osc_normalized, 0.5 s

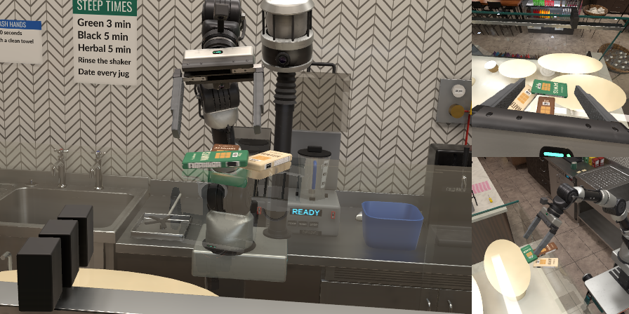R 694 20 1576, 74 6 -67, -1 -99 -11, 128. Camera 1750 127 1776, -97 -7 -23, -8 100 4

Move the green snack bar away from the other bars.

[0.097, -0.001, -0.126, 0.017, 0.010, 0.015, -1.00]
